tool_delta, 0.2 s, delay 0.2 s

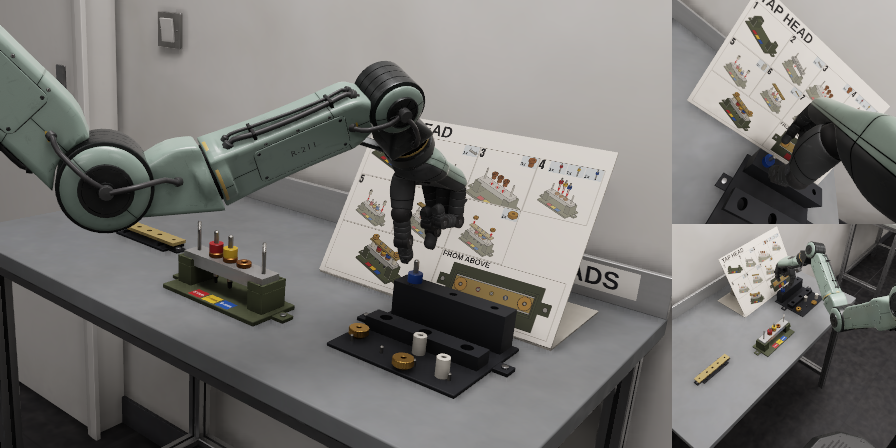R 141 332 1014, 4 100 5, 62 -6 78, 27, tips 19 24 149, 20 88 150, 8 52 89, -13 48 80. Camera 453, 2 29 96, 100 -6 0

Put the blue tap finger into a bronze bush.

R502500535500500500488t500510500i500492500m500500500r500500500
